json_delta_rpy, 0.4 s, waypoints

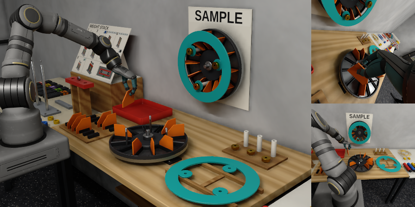R 517 13 994, 9 3 -100, 30 -95 -1, 0, tips 13 34 104, 18 47 105, 3 46 105. Base. Camera -351 -1185 1430, 61 73 -31, 76 -65 -4

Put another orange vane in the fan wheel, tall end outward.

{"arm": {"position": {"x": 66.5, "y": -79.2, "z": -23.0}, "rotation": {"roll": -0.8, "pitch": 0.7, "yaw": 9.3}, "grip": 0.00, "thumb": {"thumb_x": 0.6, "thumb_y": 5.7, "thumb_z": -1.6}, "index": {"index_x": -0.3, "index_y": -3.6, "index_z": -0.7}, "middle": {"middle_x": 0.1, "middle_y": -1.7, "middle_z": -0.7}}, "base": {"forward": -0.2, "left": -0.1, "turn_left": 0.0}}
